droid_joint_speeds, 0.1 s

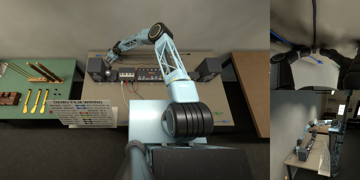R joints -3 95 44 67 112 -17 92, 787 473 7, 19 46 -87, -86 51 9, 23, tips 0 -24 157, 30 124 157, 0 23 160, -30 125 157. Torso joints 788. Base. Head 0 69. Camera -5 204 1113, 36 0 -93, 0 -100 0

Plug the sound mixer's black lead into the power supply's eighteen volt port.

[0.00, 0.00, 0.00, 0.00, 0.00, 0.00, 0.00, 0.84, 0.000, 0.000, 0.000, 0.000, 0.000, 0.000, 0.000, 0.000, 0.000, 0.000, 0.000, 0.000, 0.000, 0.000, 0.000, 0.00, 0.00, 0.00]
